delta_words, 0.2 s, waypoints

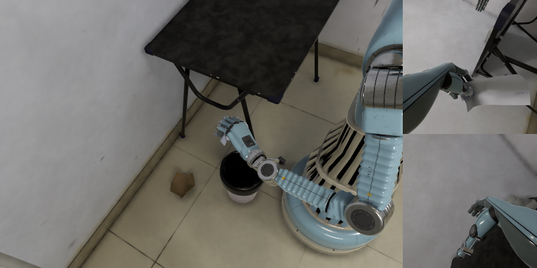R 223 738 1134, -88 11 -47, -48 -28 83, 108, tips 16 23 126, 25 155 127, 7 155 127, -11 156 122, -28 156 103. L 0 1020 639, -50 80 33, 29 52 -80, 0, tips 17 -86 124, 25 -99 128, 6 -97 127, -11 -91 122, -28 -94 106. Camera 1728, -8 84 53, 100 9 0

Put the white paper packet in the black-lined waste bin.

R right 0 L right 8 down 50 away 3 tipnear 8 cw 1 tipleft 4t501484493i498512496m500507497r500500500l500500500
